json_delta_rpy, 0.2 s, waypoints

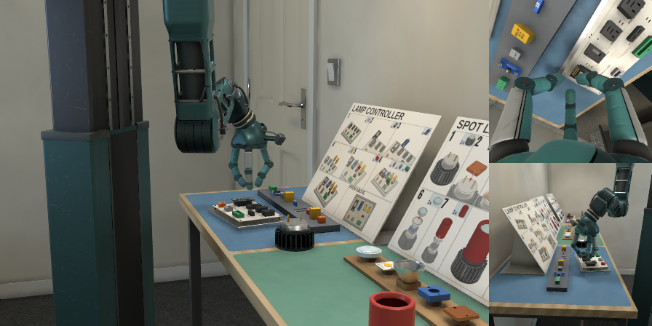R 86 372 72, 1 3 -100, -73 -68 -2, 23, tips 0 -21 151, 17 10 151, -17 10 151. Base. Camera 508 -1041 378, -29 94 -17, 96 29 -1

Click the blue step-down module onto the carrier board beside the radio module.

{"arm": {"position": {"x": 16.3, "y": 45.8, "z": 3.0}, "rotation": {"roll": 2.2, "pitch": -0.3, "yaw": 3.1}, "grip": 0.22, "thumb": {"thumb_x": 0.0, "thumb_y": -3.9, "thumb_z": 1.6}, "index": {"index_x": 4.2, "index_y": 2.3, "index_z": 1.8}, "middle": {"middle_x": -4.2, "middle_y": 2.3, "middle_z": 1.8}}, "base": {"forward": -0.1, "left": 0.0, "turn_left": 0.0}}
